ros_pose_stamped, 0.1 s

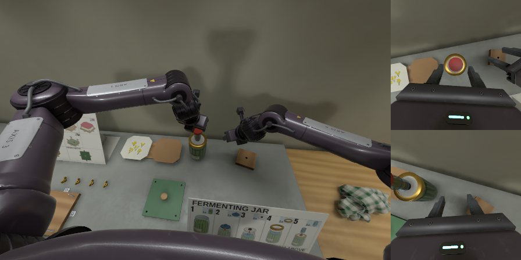R 566 -122 1033, 47 18 -87, 37 -93 0, 54. L 548 43 1109, 42 -12 -90, -28 -96 0, 60. Base. Head 6 50. Camera 135 7 1594, 63 6 -77, 10 -100 0
right_pose: {position: {x: 0.5663, y: -0.1225, z: 1.0332}, orientation: {x: -0.949, y: -0.181, z: -0.255, w: 0.049}}
right_gripper: {position: 0.0540}
left_pose: {position: {x: 0.5483, y: 0.0431, z: 1.1094}, orientation: {x: 0.965, y: -0.136, z: 0.221, w: 0.033}}
left_gripper: {position: 0.0598}
base: {forward: 0.0000, left: 0.0000, turn_left: 0.000}
head: {pan: 0.099, tilt: 0.880}

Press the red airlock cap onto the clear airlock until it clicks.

right_pose: {position: {x: 0.5656, y: -0.1224, z: 1.0332}, orientation: {x: -0.949, y: -0.181, z: -0.255, w: 0.048}}
left_pose: {position: {x: 0.5294, y: 0.0485, z: 1.1478}, orientation: {x: 0.965, y: -0.137, z: 0.220, w: 0.032}}
head: {pan: 0.100, tilt: 0.877}
